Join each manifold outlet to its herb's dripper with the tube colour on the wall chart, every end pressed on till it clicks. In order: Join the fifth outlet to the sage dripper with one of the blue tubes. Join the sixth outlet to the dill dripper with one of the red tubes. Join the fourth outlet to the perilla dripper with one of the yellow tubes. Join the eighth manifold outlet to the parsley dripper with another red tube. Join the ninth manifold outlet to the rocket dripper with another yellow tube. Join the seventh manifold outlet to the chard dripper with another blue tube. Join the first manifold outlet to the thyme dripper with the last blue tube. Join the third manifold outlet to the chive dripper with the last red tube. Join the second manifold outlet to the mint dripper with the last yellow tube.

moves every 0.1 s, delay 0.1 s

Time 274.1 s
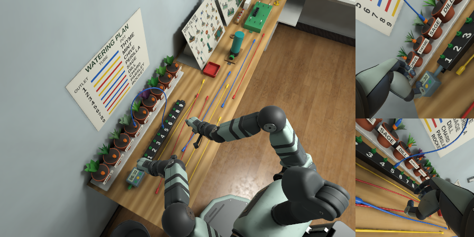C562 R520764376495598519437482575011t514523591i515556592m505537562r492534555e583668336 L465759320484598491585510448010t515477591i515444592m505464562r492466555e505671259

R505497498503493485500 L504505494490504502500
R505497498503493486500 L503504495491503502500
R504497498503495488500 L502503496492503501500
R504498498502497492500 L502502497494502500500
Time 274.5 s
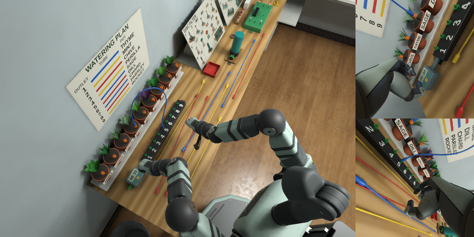C562 R523763376515596523427495568011t514523591i515556592m505537562r492534555e581667333 L466761317480596478582503442010t515477591i515444592m505464562r492466555e507671263

R503499498501498495500 L502501497497501500500
R502499499
L501500499
R501499500500500500500
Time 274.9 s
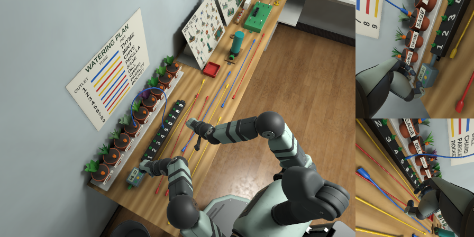C562 R524762375522594526424500565011t514523591i515556592m505537562r492534555e580667331 L466762316480594473580500440010t515477591i515444592m505464562r492466555e508671264

hold
L501499500 B500498502
B499489510
B497475522
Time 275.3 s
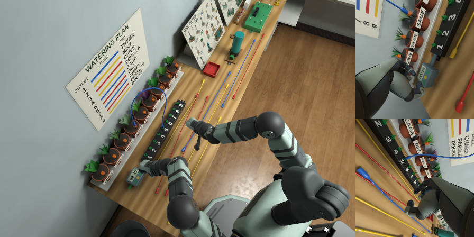C562 R523762375522594526424500565011t514523591i515556592m505537562r492534555e580667331 L466762316480594473581500441010t515477591i515444592m505464562r492466555e508671264

L504498501499500501500 B495460534
B495449544
B495442550
B495438553
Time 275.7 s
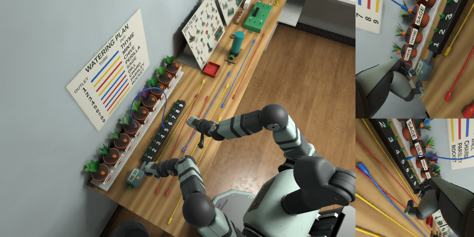C562 R525762378519594528417500556011t514523591i515556592m505537562r492534555e585667339 L475762313482594470586500450010t515477591i515444592m505464562r492466555e519671266

L498501499 B495439552
B495445548
B496455540
B497467529
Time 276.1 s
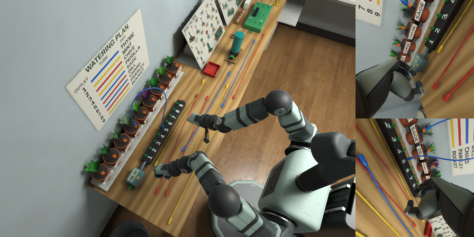C562 R526762383515594531410500544011t514523591i515556592m505537562r492534555e591667352 L486762312487594468593500463010t515477591i515444592m505464562r492466555e537671271

B498482516
hold
hold
R500499497
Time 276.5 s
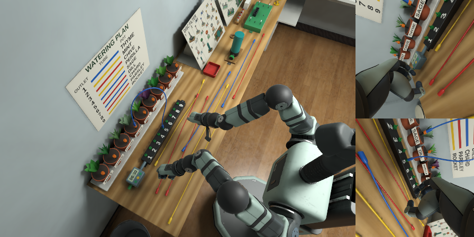C562 R526762384514594531408500540011t514523591i515556592m505537562r492534555e593667357 L489762311489594467594500467010t515477591i515444592m505464562r492466555e543671273

hold
hold
hold
hold
